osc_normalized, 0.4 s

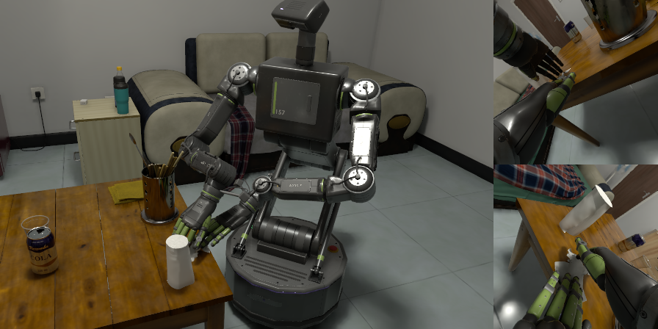R 537 -133 577, 0 -8 -100, 97 -24 2, 0, tips 55 103 75, 22 107 123, 4 126 123, -13 111 120, -32 97 105. L 448 -102 532, 24 -15 -96, -84 47 -28, 26, tips 55 -104 74, 25 -139 102, 3 -151 105, -16 -141 102, -40 -123 85. Camera 1427 360 1323, -84 -33 -43, -39 92 5

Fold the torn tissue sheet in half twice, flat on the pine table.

[0.066, -0.031, 0.121, 0.000, 0.000, 0.000, 1.00, 0.000, 0.000, 0.000, -0.007, -0.014, 0.006, 0.000, 0.000, 0.000, 0.000, 0.000, 0.000, 0.000, 0.000, 0.000, 0.000, 0.000, 0.000, 0.000, 0.000, 0.000, 0.52, 0.000, 0.000, 0.000, 0.015, -0.001, -0.001, 0.000, 0.000, 0.000, 0.000, 0.000, 0.000, 0.000, 0.000, 0.000]
